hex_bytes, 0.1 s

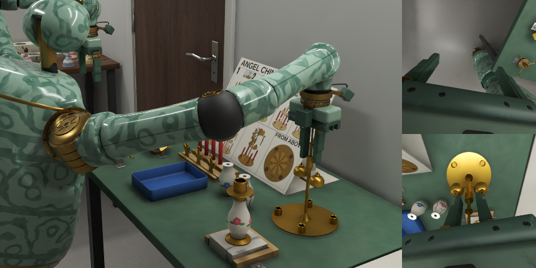R 253 470 1145, 0 100 0, 61 0 -79, 26. L -349 434 1714, 0 100 0, 54 0 -84, 110. Base. Camera 636, 0 35 94, 100 -1 0

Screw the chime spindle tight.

80A8038008007FF57EC29800800800800800800000800800800
